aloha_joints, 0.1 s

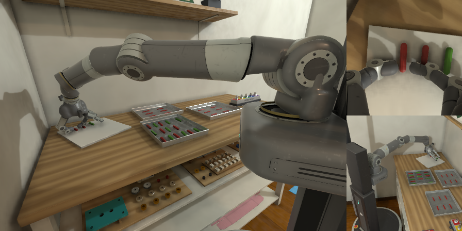R joints -12 81 -47 34 25 60 76, 937 -51 20, 39 -18 -90, -22 -97 10, 18, tips 0 -23 158, 30 125 157, 0 19 161, -30 125 157. Torso joints 762. Base. Camera 177 454 332, 37 -87 -32, -92 -38 -3
[-0.212, 1.415, -0.816, 0.587, 0.442, 1.040, 1.332, 0.12, 0.000, -0.023, 0.158, 0.030, 0.125, 0.157, 0.000, 0.019, 0.161, -0.030, 0.125, 0.157, 0.762, 0.000, 0.000, 0.000]

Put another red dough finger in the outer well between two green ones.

[-0.210, 1.422, -0.815, 0.583, 0.443, 1.035, 1.337, 0.07, 0.000, -0.020, 0.158, 0.030, 0.125, 0.157, 0.000, 0.013, 0.161, -0.030, 0.125, 0.157, 0.762, 0.000, 0.000, 0.000]
